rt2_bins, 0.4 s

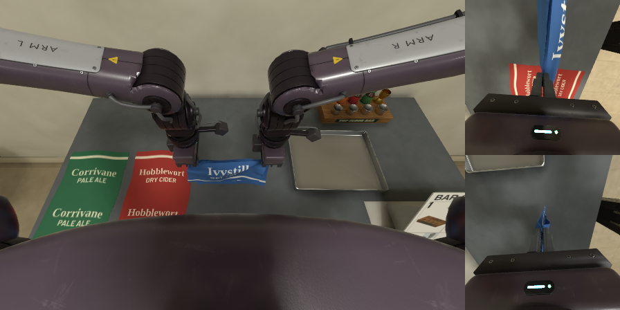R 359 -94 244, 0 -1 -100, -100 -1 0, 4. L 358 111 245, -1 0 -100, -100 -1 1, 3. Base. Head 0 62. Camera 120 0 730, 47 0 -88, 0 -100 0

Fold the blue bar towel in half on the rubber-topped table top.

0 126 128 127 128 128 128 241 126 128 127 128 128 128 241 128 128 128 128 128
